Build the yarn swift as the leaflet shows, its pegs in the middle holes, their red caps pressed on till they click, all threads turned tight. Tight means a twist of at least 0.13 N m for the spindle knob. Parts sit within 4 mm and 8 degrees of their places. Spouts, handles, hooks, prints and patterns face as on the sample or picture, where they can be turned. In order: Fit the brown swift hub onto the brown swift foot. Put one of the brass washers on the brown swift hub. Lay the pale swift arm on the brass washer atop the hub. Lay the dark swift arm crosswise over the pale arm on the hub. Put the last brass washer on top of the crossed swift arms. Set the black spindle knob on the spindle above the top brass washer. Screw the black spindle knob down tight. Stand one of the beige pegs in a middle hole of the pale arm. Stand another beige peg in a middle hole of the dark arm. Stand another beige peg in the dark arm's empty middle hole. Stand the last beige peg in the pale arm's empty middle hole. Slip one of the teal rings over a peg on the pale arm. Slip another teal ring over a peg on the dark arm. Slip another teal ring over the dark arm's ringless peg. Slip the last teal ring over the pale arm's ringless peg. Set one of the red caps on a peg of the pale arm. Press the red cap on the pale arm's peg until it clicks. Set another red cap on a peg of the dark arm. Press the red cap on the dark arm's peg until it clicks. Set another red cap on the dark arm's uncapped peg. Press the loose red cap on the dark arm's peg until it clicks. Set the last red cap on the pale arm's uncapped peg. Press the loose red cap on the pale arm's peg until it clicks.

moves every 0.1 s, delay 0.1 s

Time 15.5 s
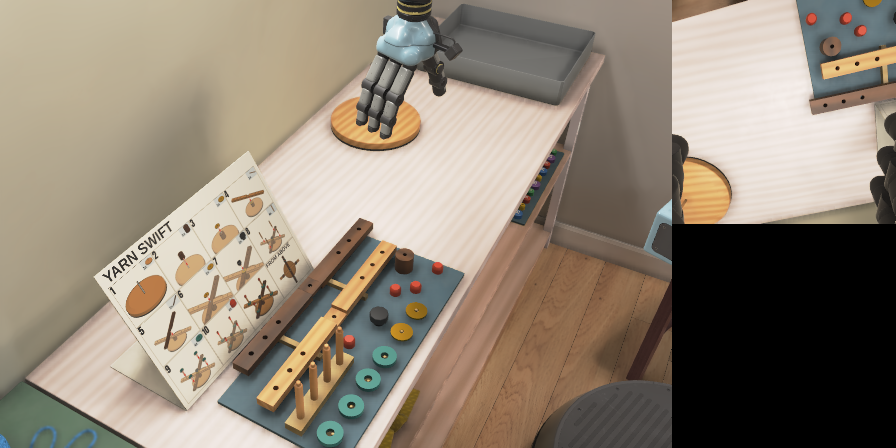C541 R536674540500600500428500431152t500408676i530590678m500590678r470590678e625538511

hold
B505500500
B518500500
B534500500
B543500500
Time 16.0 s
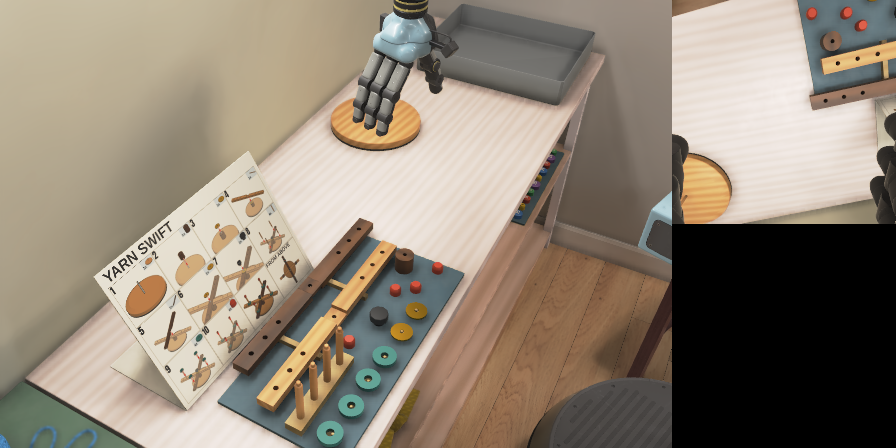C541 R533674543500600501428500431152t500408676i530590678m500590678r470590678e623538513

B543500500
B535500500
B519500500
hold
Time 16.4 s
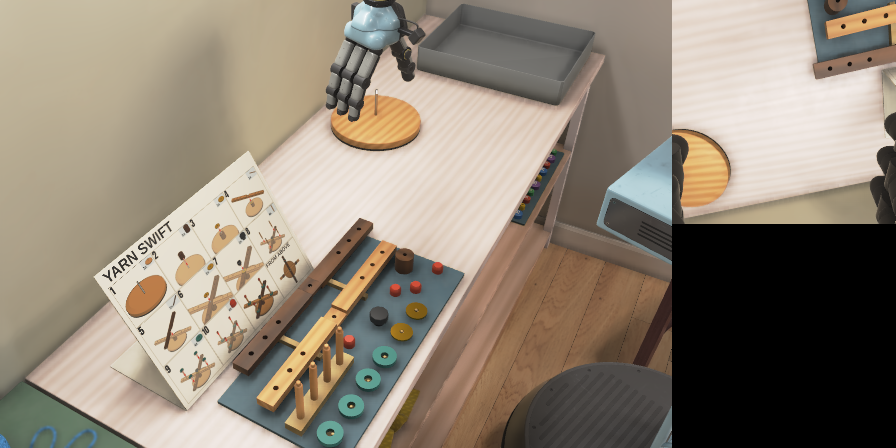C541 R521675556501600500428500431152t500408676i530590678m500590678r470590678e611538525

hold
hold
hold
hold
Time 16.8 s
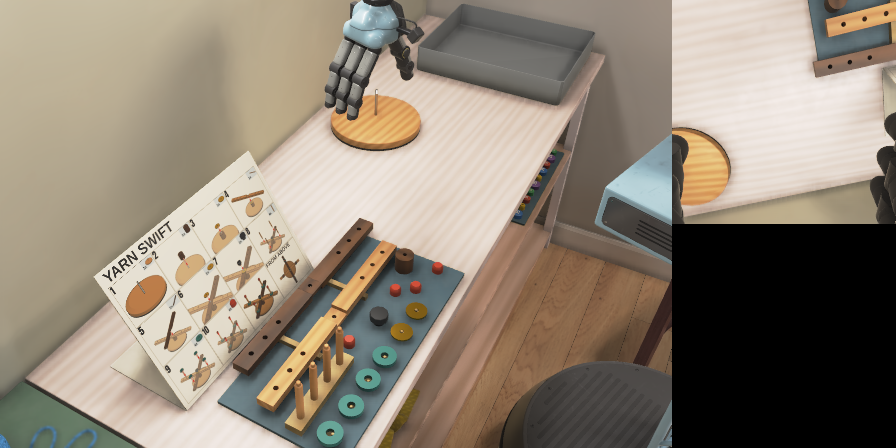C541 R521675555500600500428500431152t500408676i530590678m500590678r470590678e610538526

hold
R500494500t500502500i500498500m500498500r500498500
R501489499t500506500i500494500m500494500r500494500
R503485493t500509500i500491500m500491500r500491500
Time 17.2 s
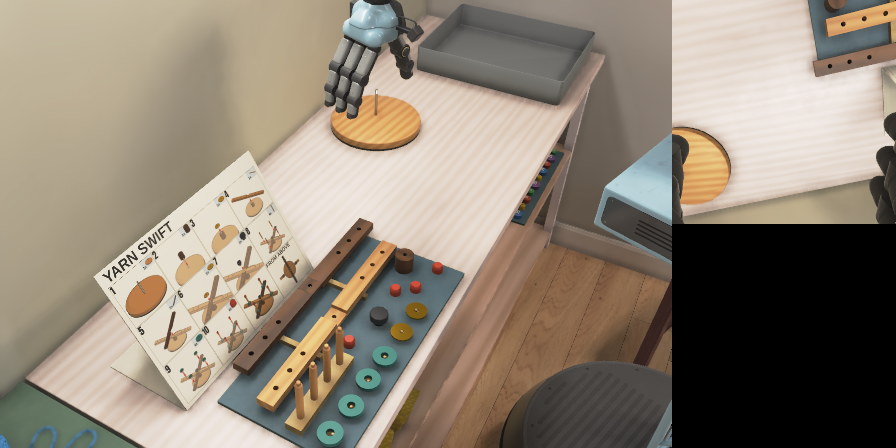C541 R521673555500600500428500431152t500409676i530589678m500589678r470589678e610538526

R505488486500499500500t500510500i500490500m500490500r500490500
R506504479500496500500t500510499i500490499m500490499r500490499
R508520474500493500500t500508499i500490499m500490499r500490499
R510532469500488500500t500507500i500490500m500490500r500490500
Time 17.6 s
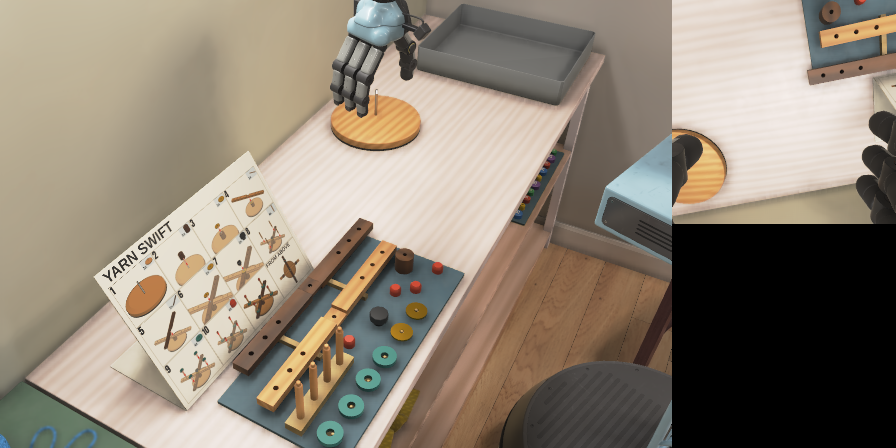C541 R523672549500600500430500428131t500421676i530576678m500576678r470576678e613535523

R510536466500484500500t500506500i500490500m500490500r500490500
R511538465500482500500t500507500i500489500m500489500r500489500
R511538466500482500500t500508500i500488500m500488500r500488500
R511538466499482500500t500508499i500488500m500488500r500488500
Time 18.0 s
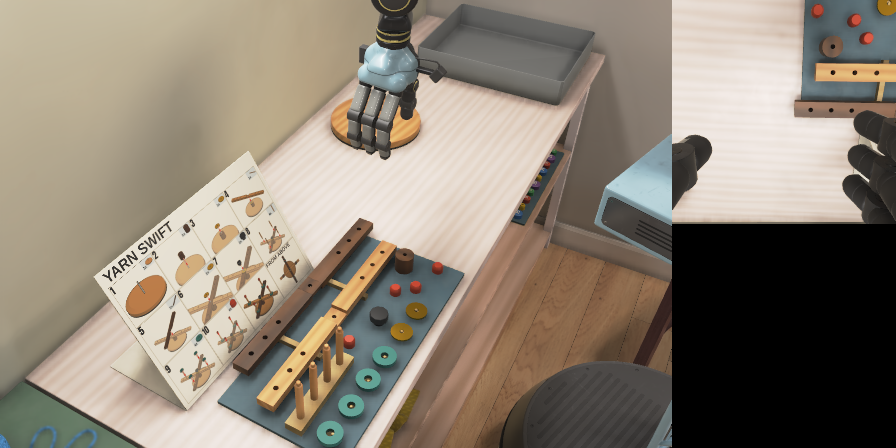C541 R527687534500600501449501414111t500428676i530563678m500563678r470563678e610537522

R511538466499482500500t500508499i500488500m500488500r500488500
R511538466500482500500t500509500i500489500m500489500r500489500
R511538465500482500500t500509500i500489500m500489500r500489500
R511537465500483500500t500511500i500488500m500488500r500488500
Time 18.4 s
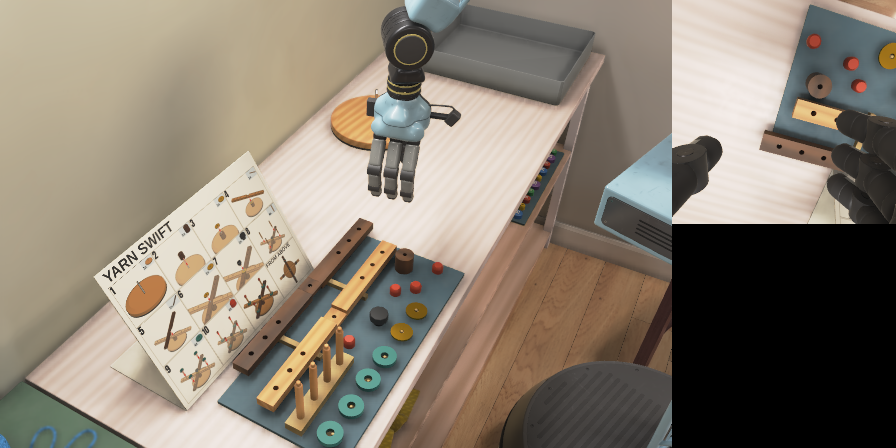C541 R532704520500600500474501403088t500437676i530549678m500549678r470549678e602541522

R510537468499485500500t500511500i500489500m500489500r500489500
R508537474499491500500t500511500i500495500m500495500r500495500
R506536482500496501500t500510500i500496500m500496500r500496500
R504527490t500511500
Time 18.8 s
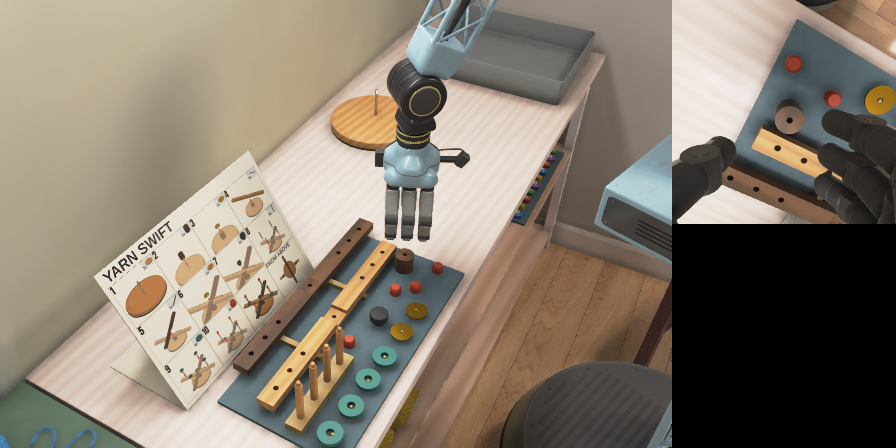C541 R536720507501600500492500400066t500449676i530539678m500539678r470539678e591548519

R502517496t500502500i500499500m500499500r500499500
R500507500t500507499i500495499m500495499r500495499
R500502501t500501500i500499500m500499500r500499500
Rt500505500
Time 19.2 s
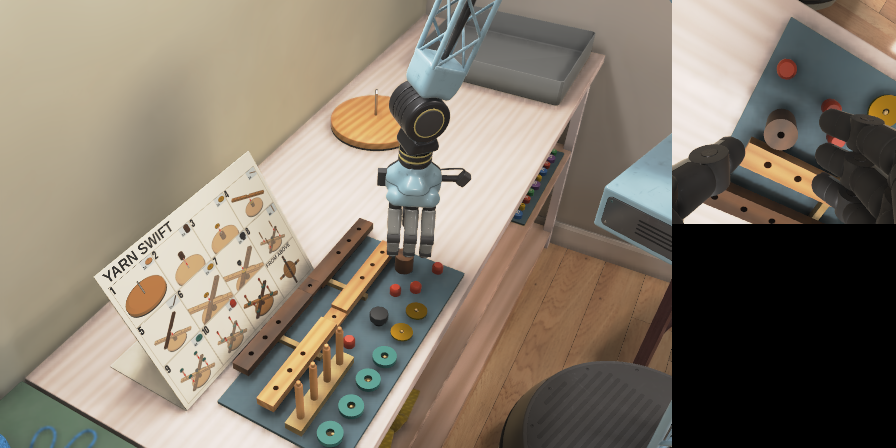C541 R537727506500600500493500400056t500456676i530536678m500536678r470536678e585553516

Rt500503500i500499500m500499500r500499500
Rt500511498i500495499m500495499r500495499
Rt500502500i500501500m500501500r500501500
Rt500501500
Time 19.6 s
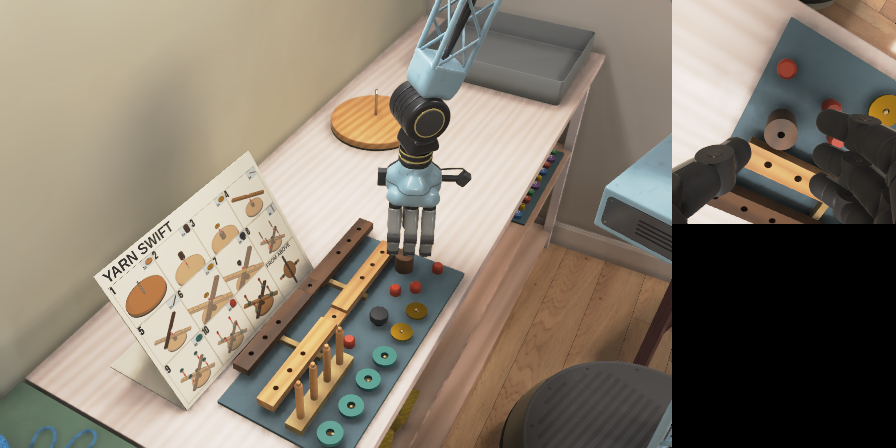C541 R537727506500600500493500400047t500463675i530533677m500533677r470533677e585553516

Rt500498501
R500501500
R499505500
R498510501
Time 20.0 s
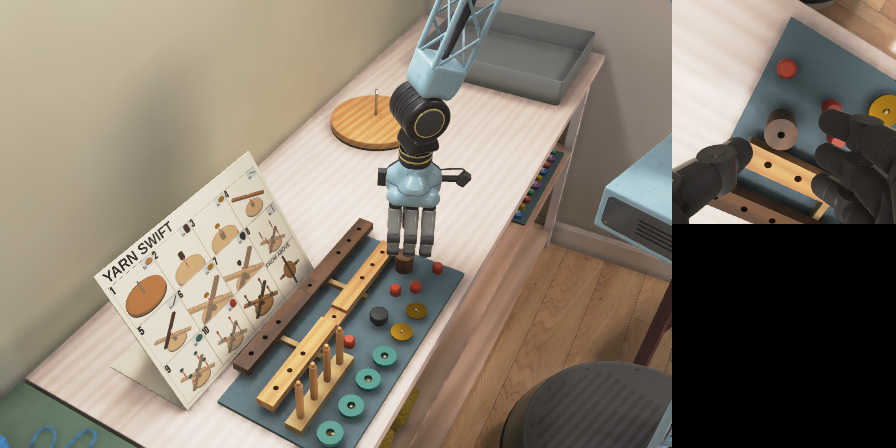C541 R537727506500600500493500400051t500461676i530536678m500536678r470536678e585553516

R498517501500500499500
R498523501
R498524501
R499520501t500502500i500499500m500499500r500499500
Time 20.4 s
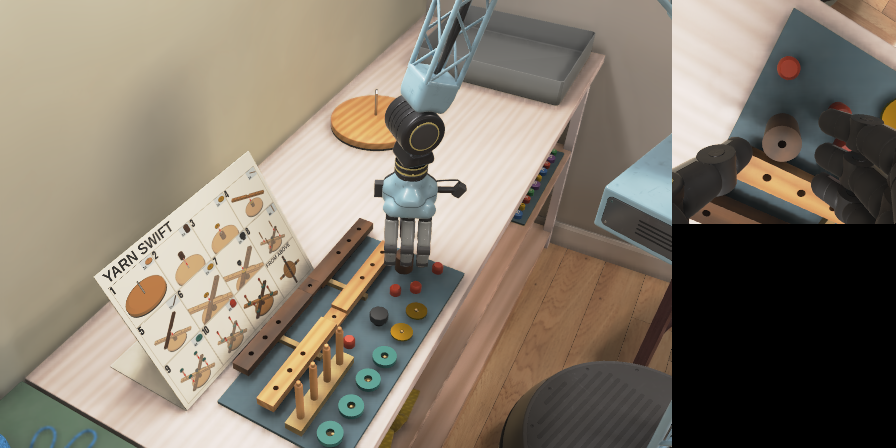C541 R536735506501600500493500400052t500461676i530536678m500536678r470536678e579558516

R501515500t500505500i500495500m500495500r500495500
R501511500t500508500i500492500m500492500r500492500
R500507500t500511500i500489500m500489500r500489500
Rt500502500i500499500m500499500r500499500
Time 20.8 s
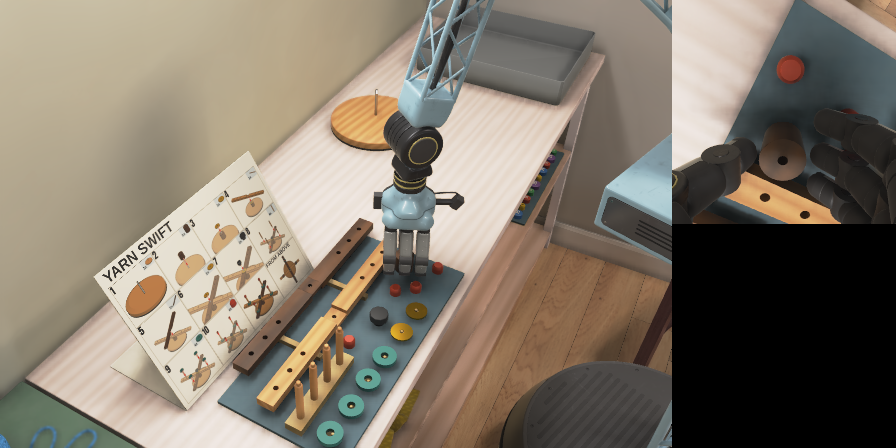C541 R536741506501600500492500400041t500466676i530531678m500531678r470531678e575563515

Rt500507498i500497499m500497499r500497499
Rt500502500i500498500m500498500r500498500
Rt500504500i500496500m500496500r500496500
Rt500498501i500496501m500501501r500496501
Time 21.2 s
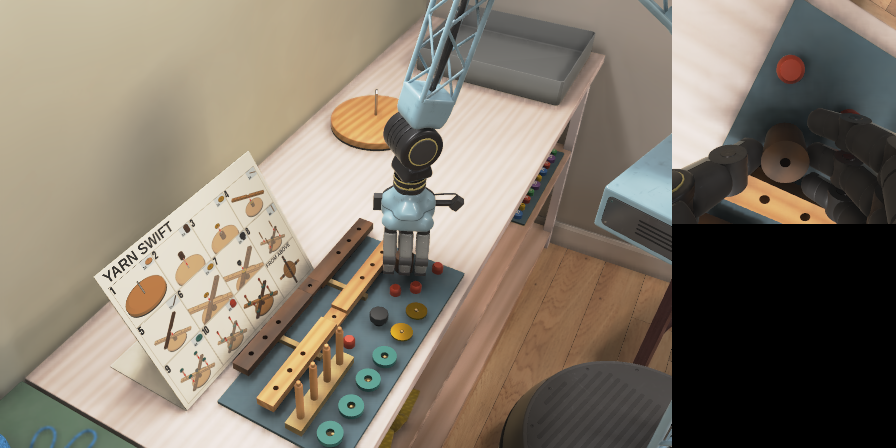C541 R535742506501600500493500400033t500472675i530527678m500528678r470527678e574564515

Rt500499500i500501500m500501500r500501500
R501499500t500500499
hold
R500499500t500499500i500502500r500502500
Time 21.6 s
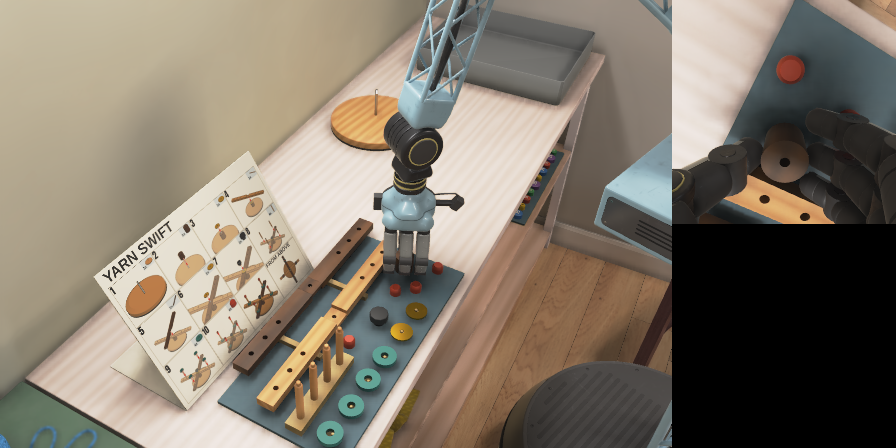C541 R536741506501600500493500400034t500471675i530526678m500528678r470526678e574564515

Ri500502500m500501500r500502500
Rt500498500i500502500r500502500
R500499500t500496500i500504500m500504500r500504500
R500496500t500492500i500507500m500507500r500507500
R500491500t500492500i500507500m500507500r500507500
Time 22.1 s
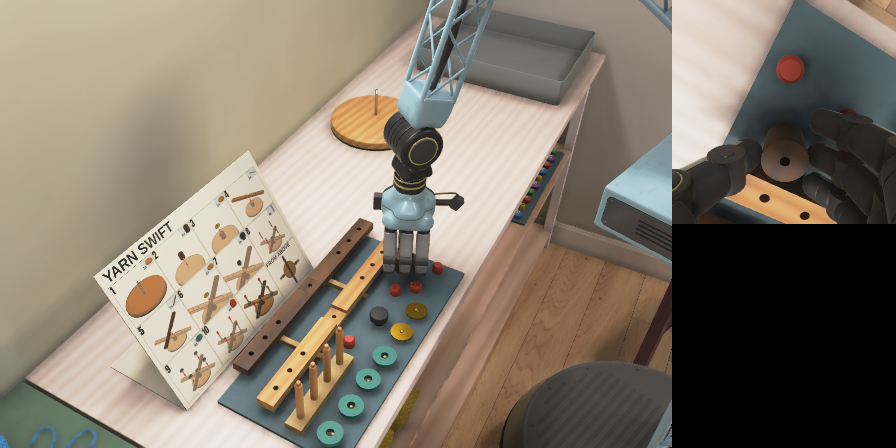C541 R535741506501600500493500400037t500469675i530529678m500530678r470529678e574563515

R501483500
R501476500i500503500r500503500
R500472501
R500473501
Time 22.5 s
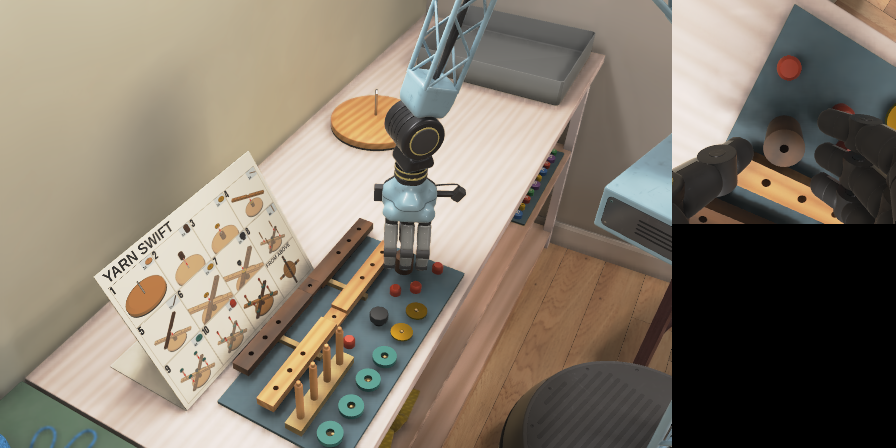C541 R536735506501600500493500400051t500462675i530536678m500536678r470536678e579558516

R500480500
R500487500
hold
R500498500
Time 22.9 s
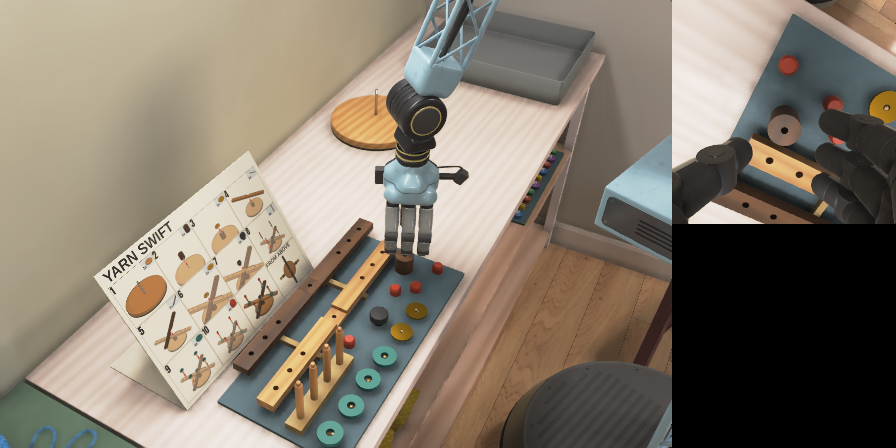C541 R536726506501600500493500400052t500462675i530536678m500536678r470536678e585553517

hold
hold
hold
R500506500
R500512500
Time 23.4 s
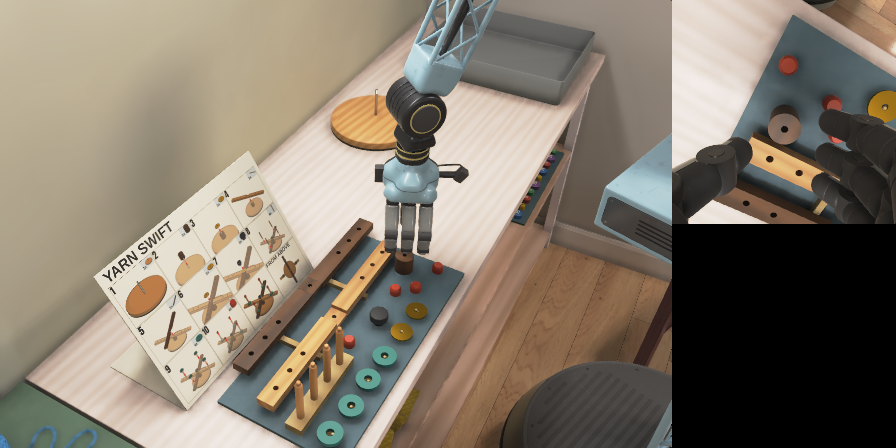C541 R536725506501600500493500400052t500462675i530536678m500536678r470536678e586552517

R499521499
R500526499
R500526499
R500522500t500501500i500499500m500498500r500499500
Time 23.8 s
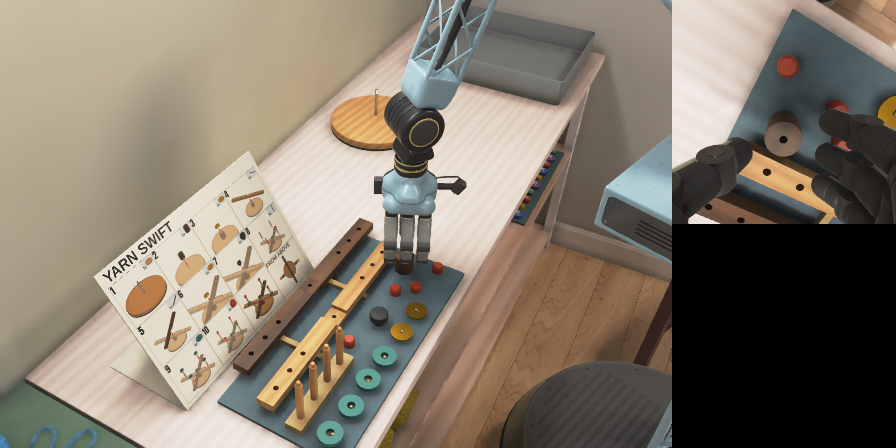C541 R535733506501600500493500400052t500462675i530536678m500536678r470536678e580558516

R500517500t500505500i500495500m500495500r500495500
R500512500t500508500i500492500m500491500r500492500
R501507500t500511500i500489500m500489500r500489500
R501502500t500501500i500499500m500499500r500499500
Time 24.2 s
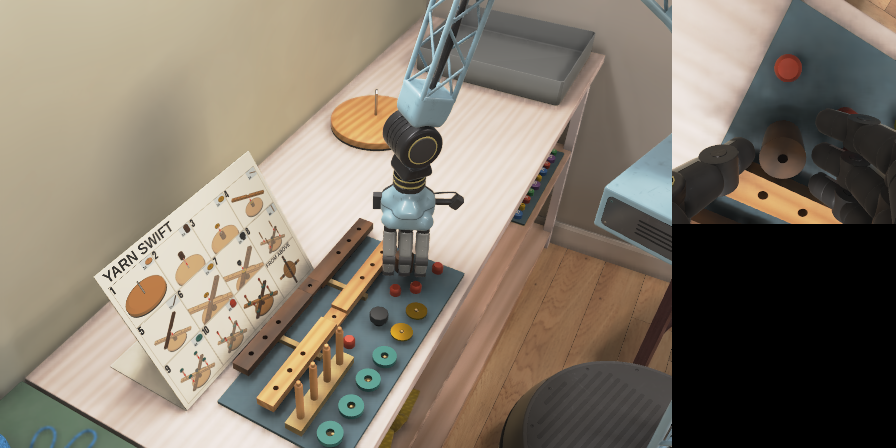C541 R535741506501600500493500400044t500465675i530532678m500532678r470532678e574563515

Rt500506499i500497499m500497499r500497499
Rt500501500i500498500m500497500r500498500
Rt500504500i500496500m500495500r500496500
Rt500499501i500496501m500500501r500496501
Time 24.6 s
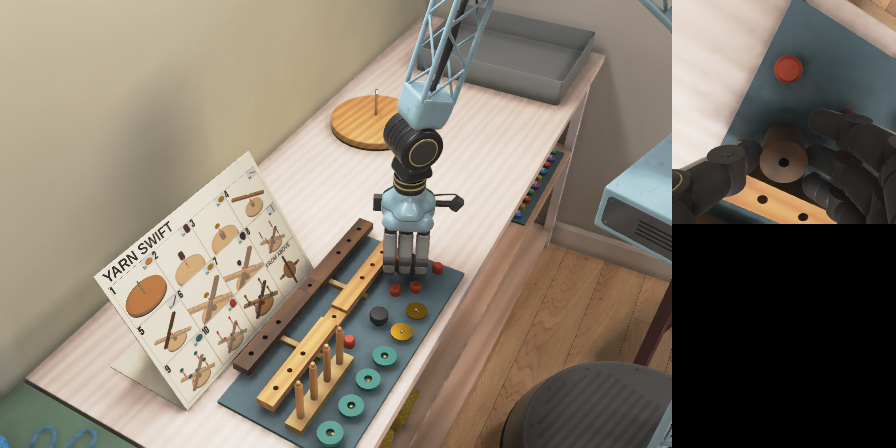C541 R535742506501600500493500400033t500471675i530527677m500527678r470527677e574564515

Rt500500501i500501500m500500499r500501500
Rt500500499m500500499
R500499500t500500499
Ri500502500m500501500r500502500
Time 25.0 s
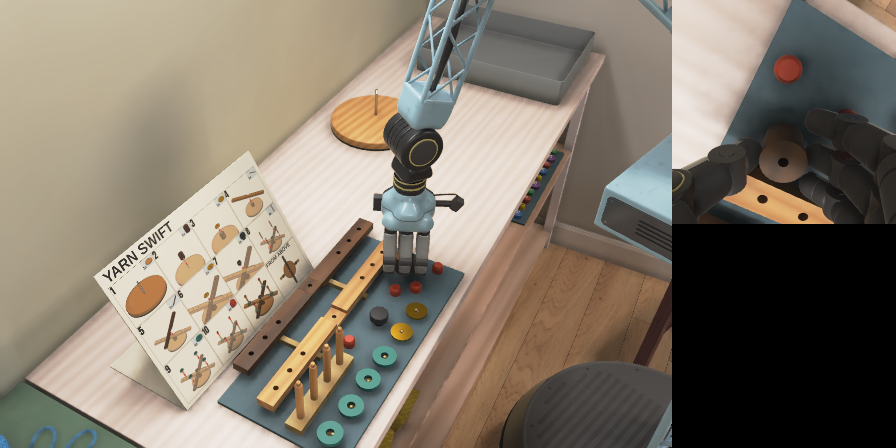C541 R535742506501600500493500400033t500470676i530526678m500527678r470526678e574564515

Rt500499500i500502500r500502500
Rt500498500i500502500m500502500r500502500
R500499500t500496500i500504500m500504500r500504500
R500496500t500493500i500507500m500508500r500507500
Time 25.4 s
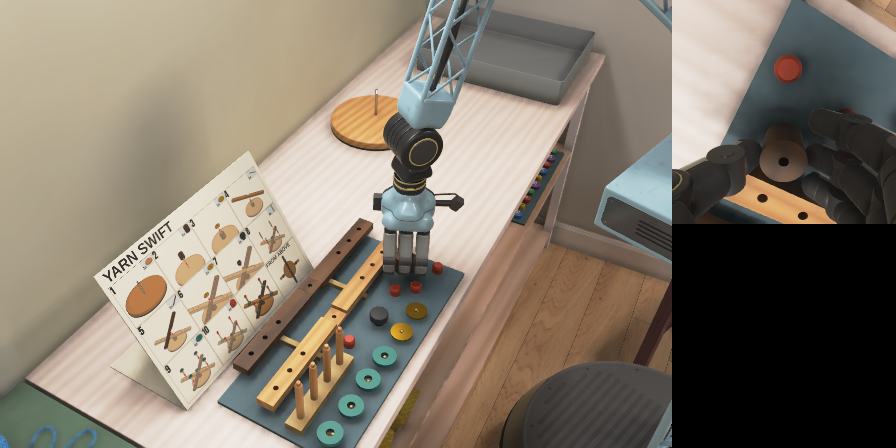C541 R535741506501600500493500400035t500470675i530528678m500528678r470528678e574564515

R500491500t500493500i500507500m500508500r500507500
R501483500
R501476500e516482501
R500472501e519480501
